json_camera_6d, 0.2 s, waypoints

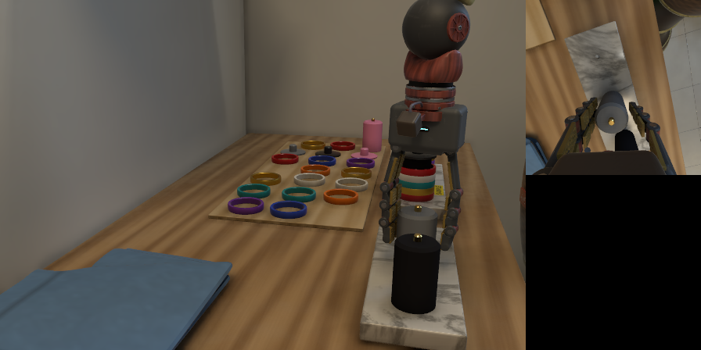R 220 78 768, 0 96 27, 86 14 -48, 64. Base. Camera 372, -1 -96 -27
{"arm": {"position": [0.220, 0.078, 0.768], "rotation": [0.503, -0.235, 0.832, 0.864, 0.137, -0.484], "gripper": 0.064}, "base": [0.000, 0.000, 0.000]}

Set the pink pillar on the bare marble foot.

{"arm": {"position": [0.219, 0.078, 0.768], "rotation": [0.508, -0.234, 0.829, 0.861, 0.138, -0.489], "gripper": 0.073}, "base": [0.000, 0.000, 0.000]}
